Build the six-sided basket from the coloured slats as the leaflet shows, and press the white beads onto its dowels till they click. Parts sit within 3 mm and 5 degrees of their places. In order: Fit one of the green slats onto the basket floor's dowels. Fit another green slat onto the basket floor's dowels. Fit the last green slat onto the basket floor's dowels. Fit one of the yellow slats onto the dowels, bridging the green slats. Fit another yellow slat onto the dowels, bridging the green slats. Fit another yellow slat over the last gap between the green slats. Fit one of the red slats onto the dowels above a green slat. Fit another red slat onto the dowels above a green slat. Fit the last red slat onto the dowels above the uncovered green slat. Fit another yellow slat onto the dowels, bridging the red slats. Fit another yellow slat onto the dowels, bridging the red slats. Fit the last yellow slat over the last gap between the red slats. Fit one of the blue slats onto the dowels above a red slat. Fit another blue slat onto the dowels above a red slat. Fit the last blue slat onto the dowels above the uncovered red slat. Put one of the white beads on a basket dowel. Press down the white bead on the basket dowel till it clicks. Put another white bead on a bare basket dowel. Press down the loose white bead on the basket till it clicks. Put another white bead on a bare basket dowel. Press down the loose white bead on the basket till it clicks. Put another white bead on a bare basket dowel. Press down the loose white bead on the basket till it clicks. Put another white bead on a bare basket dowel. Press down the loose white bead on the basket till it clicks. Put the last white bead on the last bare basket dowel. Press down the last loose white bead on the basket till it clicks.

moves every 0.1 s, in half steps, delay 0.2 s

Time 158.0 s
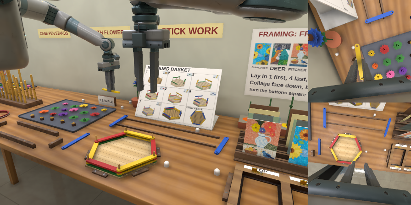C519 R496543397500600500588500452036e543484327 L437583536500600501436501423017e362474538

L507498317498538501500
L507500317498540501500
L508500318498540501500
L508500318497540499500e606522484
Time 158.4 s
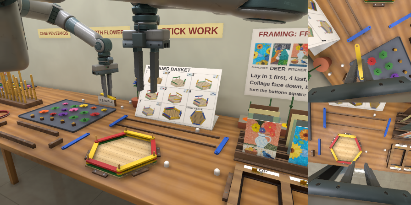C519 R496543398500600500588500452036e543485327 L438583507500600501421500439017e371475538

L508498318497538499500e622524476
L508498318498538501500
L508498318498538501500
L511498320498538501500
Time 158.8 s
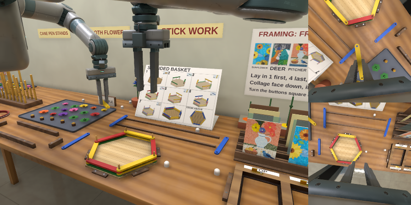C519 R496543397500600500588500452036e543484327 L440583474500600501408500460017e389479535

L510498318498538501500
L511500320497538499500
L507504321500538500500e663548391
L504514329499534498500e650552379
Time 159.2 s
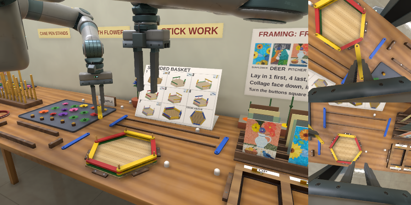C519 R496543397500600500588500452036e543484327 L442583449500600500403500477017e415487523

L503526344499528498500e626562377
L498544376498518501500e586570395
L497556411498510501500e550570420
L497556448
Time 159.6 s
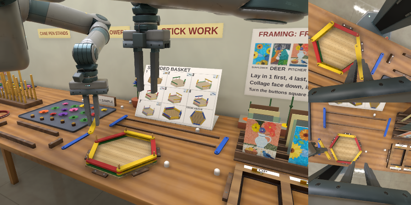C519 R497543397500600501588500452036e543485327 L443588421499600501400500495017e438496503

L496550474499502498500
L496536491
L497524497
hold
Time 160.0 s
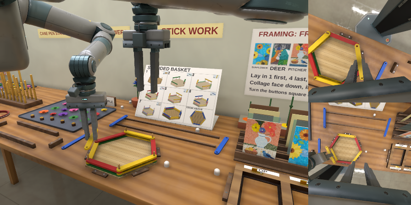C519 R496543397500600501588500452036e543484328 L443595416500600500400500496017e440505497

hold
hold
hold
hold
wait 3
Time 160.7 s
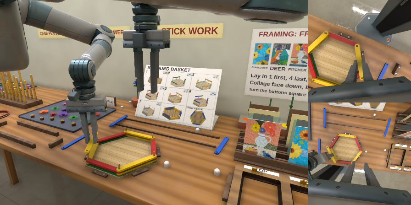C519 R497543397500600501588500452036e543484327 L443597416500600500400500496017e440506497

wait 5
L496500501
hold
hold
L497502499
L499504496
L500506496500498500500
L500506496
L499506498
L497510499
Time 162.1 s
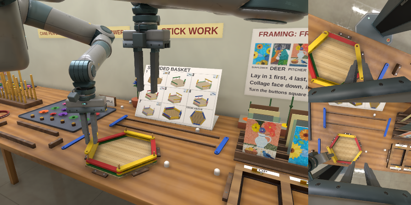C519 R497543397500600501588500452036e543484327 L443598416500600500400500496017e440507496

L496512500
L496514501
L498514501
L498514501
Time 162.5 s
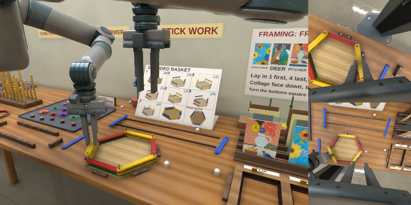C519 R497543397500600501588500452036e543484327 L443600415500600500400500495017e439508496

L498514501
L498514501
L497514499
L497512499
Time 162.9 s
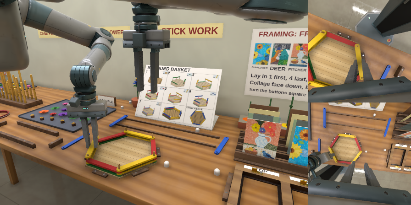C519 R497543397500600501588500452036e543484327 L443602416500600500400500495017e439510496

L497508499
hold
hold
L496502501500500500511
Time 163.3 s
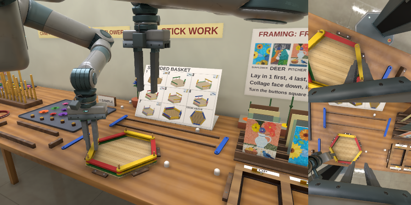C519 R497543397500600501588500452036e543484327 L443604416500600500400500495017e439511495

hold
hold
hold
L497492499
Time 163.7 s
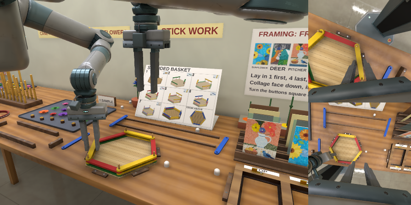C519 R497543397500600501588500452036e543485327 L443605416500600500400500495028e438511496

L497472499
L500452504500502500508
L504436520
L506434547500506500500
L513444587500514500500
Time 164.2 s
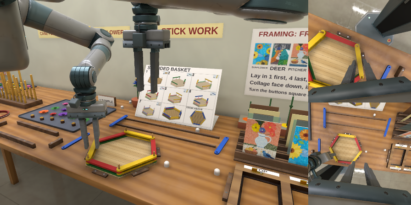C519 R497543397500600501588500452036e543484327 L443599416500600500400500496036e439507497

L517462625500524500500
L523478650500530500500
L523488661500534500500e410404598
L526492664500534500500e409408585
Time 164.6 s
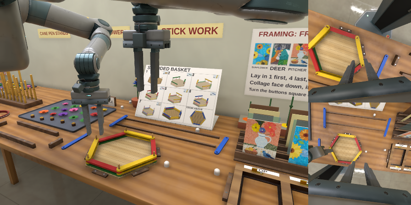C519 R497543397500600501588500452036e543484327 L445592430500600500400500504036e431493510

L526496664500534500500
L526498664500536500500e396448569
L523502663499536498500e395464561
L522508655499532498500e401486550
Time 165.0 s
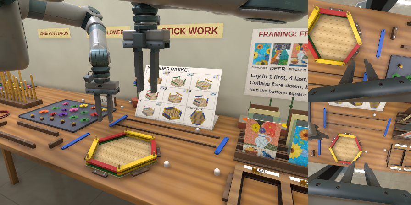C519 R496543397500600501588500452036e543484327 L450591456499600500403499523036e416480523

L520516638501528497492e414506538
L516526612502522499500e439520524
L511532584
L506534554502508499500
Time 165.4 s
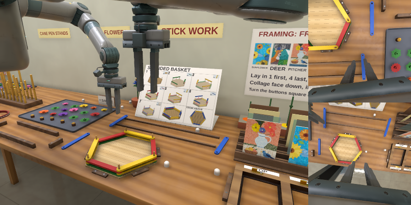C519 R496543397500600501588500452036e543484327 L454593481500600499408500540028e401479531

L502530527502504499508
L500526511
L500516504
L500508500500500500500
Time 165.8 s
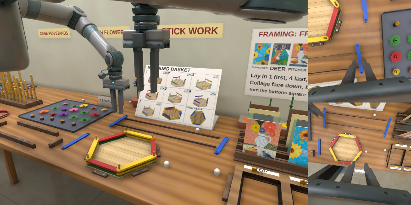C519 R496543397500600501588500452036e543485327 L455599490500600500410500545036e399482531

hold
hold
hold
hold
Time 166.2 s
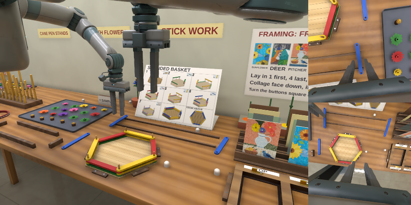C519 R496543397500600501588500452036e543485327 L455600490500600500410500545036e399483531

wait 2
L497516497500500500491
L499532496
L499544496
L499544496
L499532498
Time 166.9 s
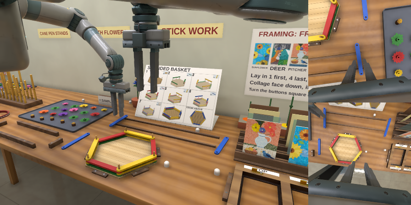C519 R496543397500600501588500452036e543485327 L455603490499600500410500544027e400486530

L497520499
hold
hold
hold
